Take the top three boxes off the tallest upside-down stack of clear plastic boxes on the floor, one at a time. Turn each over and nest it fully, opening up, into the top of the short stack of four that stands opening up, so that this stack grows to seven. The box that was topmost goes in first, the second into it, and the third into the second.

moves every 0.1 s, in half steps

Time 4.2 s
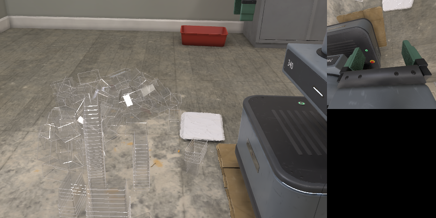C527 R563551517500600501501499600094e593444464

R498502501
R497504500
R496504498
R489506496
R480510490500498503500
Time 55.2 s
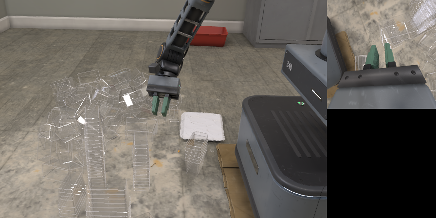C527 R498617474483568429403498522018e546515482

R500538497472502506500
R499534498484502502500
R497524500493500500500
R498514501498500501500
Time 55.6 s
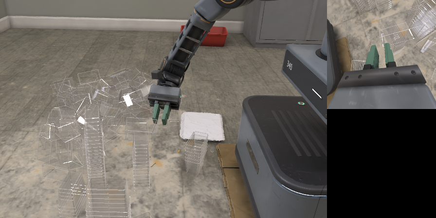C527 R499623474480557420403499523018e548528484

hold
hold
hold
R497506500
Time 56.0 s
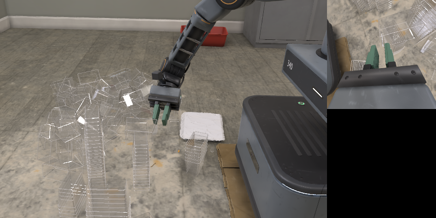C527 R499623474480557420403498523018e548528483

hold
R496510495502500499500
R494514489
R494520482502500499500
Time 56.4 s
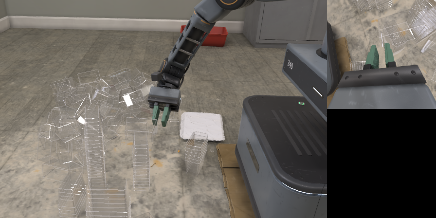C527 R498624473480558421403498523018e548529483

R493520480502500499500
R495516486502500499500
R495510494502500499482
hold
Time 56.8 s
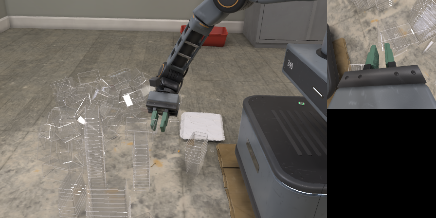C527 R497626470481559422403499523018e547530481

hold
hold
hold
hold
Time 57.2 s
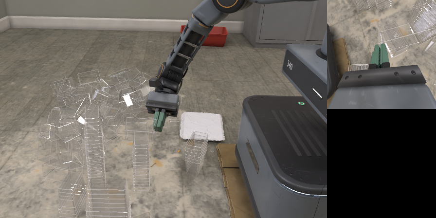C527 R497627469481559422403499523001e547530481

R500500503
R500494503
R500482503
R503466500
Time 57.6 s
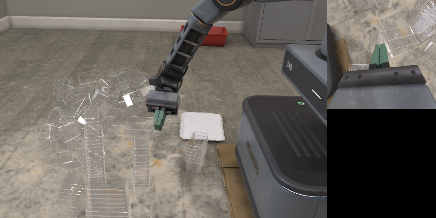C527 R497625469481559422403499523000e547527481

R508454501
R519458499
R529470496499500498500
R538486494501504494500
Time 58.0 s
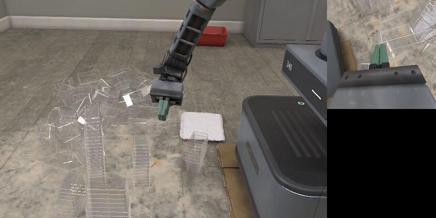C527 R501616469480559422403499523000e547516483

R545498494507510490500
R550506493513520481500
R551506495520530473500
R552508496525540467500
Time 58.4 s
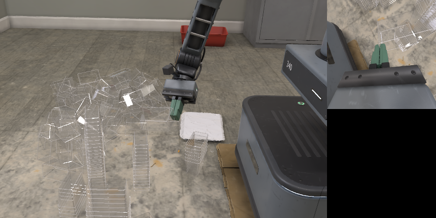C527 R511616467478568430408508537000e548505484

R550508498530548460500
R546510498533554453500
R540510500533556451500
R531510502532554452500
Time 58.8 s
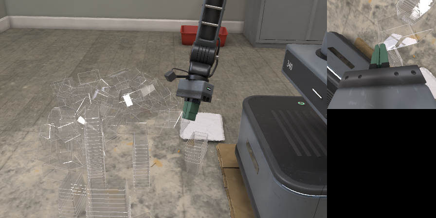C527 R521617467481588456433521572000e548493478

R520512503528550454500
R511512504525544459500
R504512505522538466500
R501512504521536467500
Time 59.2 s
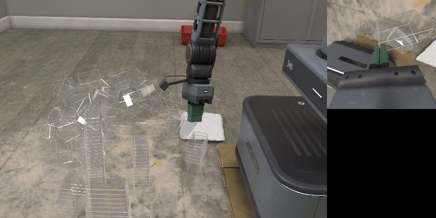C527 R525618468497597477467521592000e545489471

R502512503519536469500
R505514504518538467500
R506514505520542463500
R508514507519546459500
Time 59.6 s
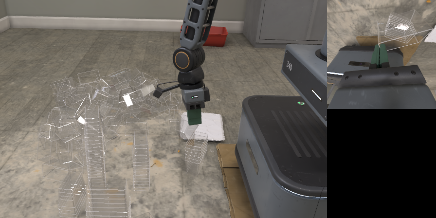C527 R525620468516598489497512599000e541492466

R509516506521546457500
R507516502519544459500
R506514501515538464500
R503512500513528473500
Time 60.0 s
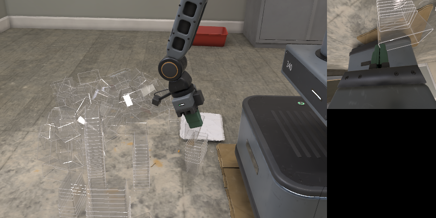C527 R527623469538592492526497596000e538501463

R503512500510518483500
R502510499506510491500
hold
hold
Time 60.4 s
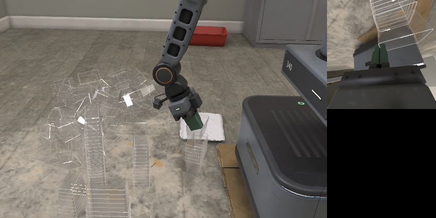C527 R527624469547588493537488592000e537505462

hold
R501506502499500498500
R501512502
R501522502499502496500
R501532502
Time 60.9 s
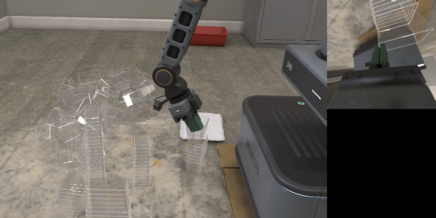C527 R528626469549587492537488592000e536507462

R501542502
R501544502
R500538500
R500532500
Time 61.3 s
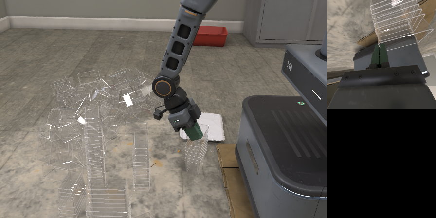C527 R528633469549587492537488592000e536515463

R500524500
R500518500
R498512501
R498508501500500500515
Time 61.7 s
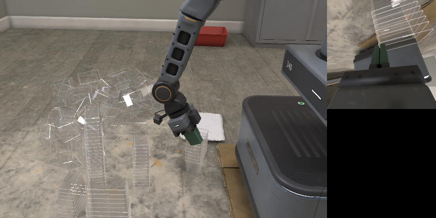C527 R528638469549587492537488592000e536518463

hold
R500504500
hold
hold
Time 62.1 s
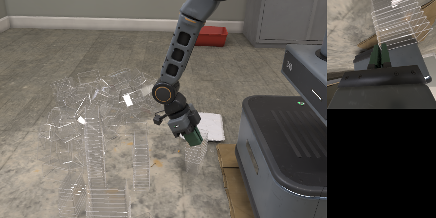C527 R528638469549587492537488592010e536519463

hold
hold
hold
R500496500
R500484500
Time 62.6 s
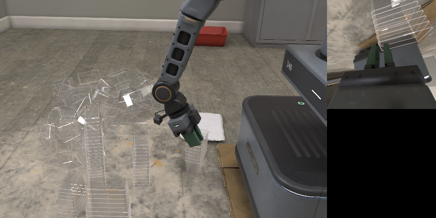C527 R528637469549587492537488592015e536518463

R498460501
R498436501499500498540
R498418501499500498540
R498412501500500500540
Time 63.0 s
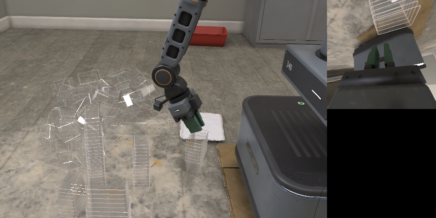C527 R528625469549587492537488592015e537506463

R498414501500500500540
R498426501499500498540
R500450500499500498540
R500474500499500498540
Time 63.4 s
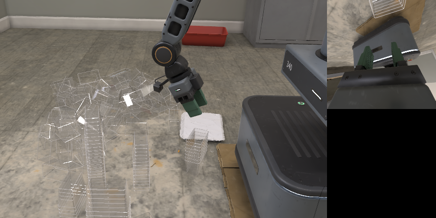C527 R528609469549587492537488592051e540492462

R500492500499500498540
R498500501500500500539
hold
hold
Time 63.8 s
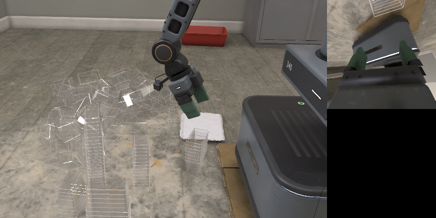C527 R528608469549587492537488592087e540491462

hold
hold
hold
hold
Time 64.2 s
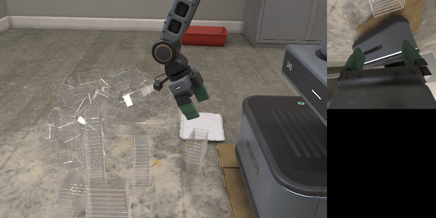C527 R528608469549587492537488592094e540491462

hold
hold
hold
hold
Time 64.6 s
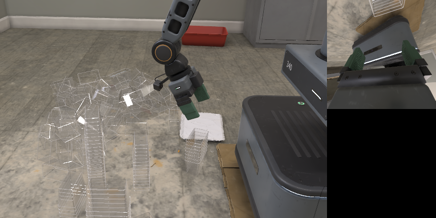C527 R528608469549587492537488592094e540491462

hold
hold
hold
hold
hold
hold
hold
hold
hold
hold
hold
R501502502
done
